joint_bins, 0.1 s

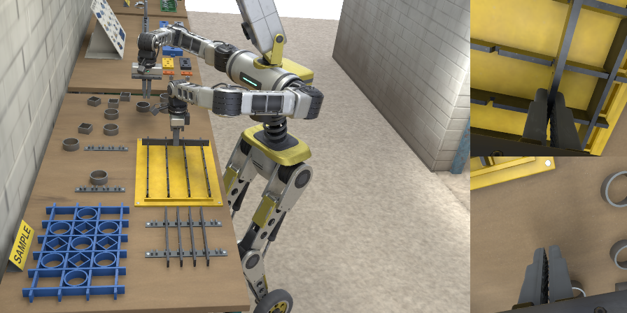R joints 86 84 -73 125 -83 100 -19, 325 -345 151, 0 0 -100, 87 -49 0, 4. L joints 98 -7 -104 90 -82 75 66, 332 -116 61, 0 -1 -100, -49 -87 1, 6. Torso joints 399. Base. Camera 1223 1248 975, -56 -65 -51, -79 61 10

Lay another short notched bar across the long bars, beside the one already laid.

128 128 128 128 128 128 128 16 127 126 127 127 127 128 129 0 128 128 128 128
